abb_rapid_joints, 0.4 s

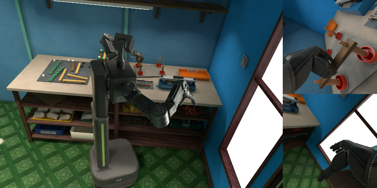R joints 135 79 -119 128 78 -73 50, 451 -301 276, 0 0 -100, 100 0 0, 81, tips 13 -10 103, 18 89 104, 3 90 105, -11 90 102, -24 88 86. L joints 29 109 -59 96 115 -13 -37, 420 607 134, 19 30 -94, -97 21 -12, 22, tips 13 -20 104, 18 -55 106, 3 -54 104, -10 -52 102, -23 -50 92. Torso joints 698. Base. Camera -294 -1262 1184, 31 74 -59, 94 -32 8
T_ROB_R: MoveAbsJ [135.5,79.2,-119.1,127.8,78.1,-72.8,50.1], vmax, fine, tool0;
T_ROB_R: g_MoveTo 80.6;
T_ROB_R: Set_thumb [12.5,-10.4,103.3];
T_ROB_R: Set_index [17.7,89.0,104.3];
T_ROB_R: Set_middle [3.3,89.6,105.3];
T_ROB_R: Set_ring [-10.5,89.9,102.2];
T_ROB_R: Set_little [-23.7,87.8,85.8];
T_ROB_L: MoveAbsJ [29.2,108.6,-59.5,96.3,114.5,-12.9,-37.4], vmax, fine, tool0;
T_ROB_L: g_MoveTo 21.6;
T_ROB_L: Set_thumb [12.9,-20.4,104.4];
T_ROB_L: Set_index [18.4,-55.2,106.2];
T_ROB_L: Set_middle [2.9,-54.0,104.4];
T_ROB_L: Set_ring [-10.3,-51.9,101.9];
T_ROB_L: Set_little [-23.2,-50.3,92.2];
Set_torso [697.7];
Set_base [0.0,0.0,0.0];

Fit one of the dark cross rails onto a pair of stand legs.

T_ROB_L: MoveAbsJ [29.2,109.0,-59.2,96.5,114.4,-13.2,-37.1], vmax, fine, tool0;
T_ROB_L: g_MoveTo 27.3;
T_ROB_L: Set_thumb [12.7,-16.9,104.5];
T_ROB_L: Set_index [18.2,-57.8,106.4];
T_ROB_L: Set_middle [2.9,-57.0,104.4];
T_ROB_L: Set_ring [-10.3,-54.9,101.9];
T_ROB_L: Set_little [-23.2,-53.4,92.2];
